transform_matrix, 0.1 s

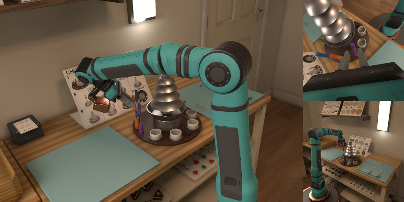R 572 -64 183, -47 -50 -72, -70 72 -4, 25. Camera -136 676 729, 56 -69 -47, -79 -61 -5
matrix: -0.536 -0.698 -0.475 0.572 -0.485 0.715 -0.503 -0.064 0.691 -0.039 -0.722 0.183; gripper: 0.025

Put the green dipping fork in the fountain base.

matrix: -0.604 -0.656 -0.453 0.548 -0.487 0.753 -0.442 -0.073 0.631 -0.046 -0.774 0.230; gripper: 0.031
